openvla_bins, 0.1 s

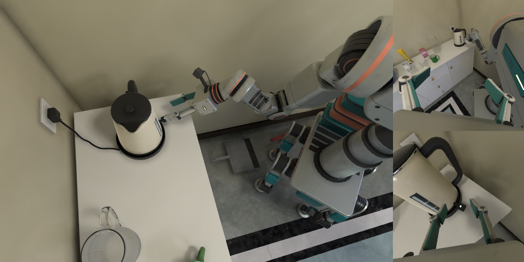R -86 -77 832, -81 22 54, 19 -77 61, 67. L 656 148 400, -84 -5 54, 45 -62 64, 144. Camera 1621, 6 -41 -91

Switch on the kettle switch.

135 126 123 128 129 127 189 128 128 128 128 128 128 255
